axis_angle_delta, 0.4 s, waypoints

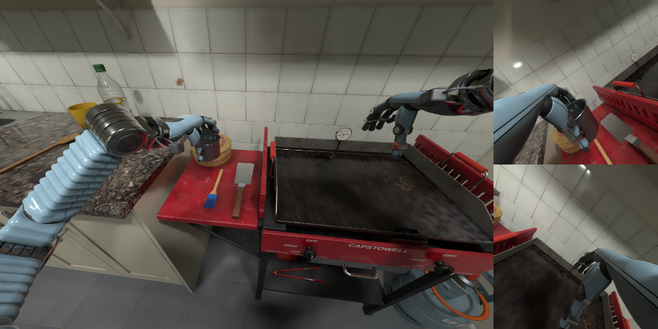R 560 -289 1080, 0 0 -100, 100 0 0, 108, tips 16 23 126, 25 155 127, 7 155 127, -11 156 122, -28 156 103. L 571 181 1015, 18 -17 -97, -96 20 -22, 78, tips 16 -42 129, 25 -137 128, 6 -137 128, -11 -131 122, -27 -134 106. Camera 155 10 1288, 78 9 -63, 11 -99 0

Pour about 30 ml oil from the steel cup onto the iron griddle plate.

right rotation: 0.90 0.11 0.42 0.1
left position: 3.6 -9.1 2.7; rotation: 0.34 -0.15 -0.93 6.0; gripper: 6.3; thumb: 0.0 -1.2 0.1; index: -0.1 1.3 0.1; middle: 0.0 0.9 0.0; ring: 0.0 0.2 0.0; little: 0.0 0.0 0.0
